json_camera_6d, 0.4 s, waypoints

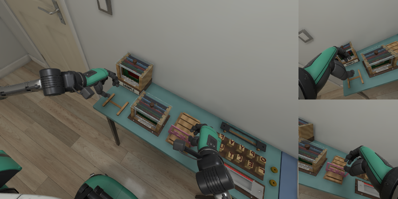R 163 132 543, -17 21 96, 57 -77 26, 10, tips 15 35 124, 24 59 125, 6 59 125, -10 41 66, -21 39 59. L -153 -42 584, 25 44 86, -47 83 -30, 38, tips 15 -20 124, 24 -74 126, 7 -73 125, -10 -41 66, -22 -40 59. Base. Camera 726, 9 -54 -84
{"right": {"position": [0.163, 0.132, 0.543], "rotation": [-0.802, -0.598, -0.010, 0.574, -0.775, 0.264], "gripper": 0.010, "thumb": [0.015, 0.035, 0.124], "index": [0.024, 0.059, 0.125], "middle": [0.006, 0.059, 0.125], "ring": [-0.010, 0.041, 0.066], "little": [-0.021, 0.039, 0.059]}, "left": {"position": [-0.153, -0.042, 0.584], "rotation": [0.850, 0.329, -0.413, -0.466, 0.833, -0.297], "gripper": 0.038, "thumb": [0.015, -0.020, 0.124], "index": [0.024, -0.074, 0.126], "middle": [0.007, -0.073, 0.125], "ring": [-0.010, -0.041, 0.066], "little": [-0.022, -0.040, 0.059]}, "base": [0.000, 0.000, 0.000]}

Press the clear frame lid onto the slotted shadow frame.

{"done": true}
